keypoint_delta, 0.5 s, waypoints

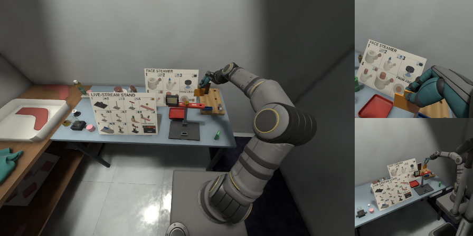R 137 429 580, -51 86 5, 10 1 99, 0, tips 12 32 104, 20 42 105, 6 44 105. Base. Head 2 52. Camera 1543, 0 78 62, 100 0 0

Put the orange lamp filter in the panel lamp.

R365420440500499506502499506t503511496i499498498m499496498 B500500500 E499499
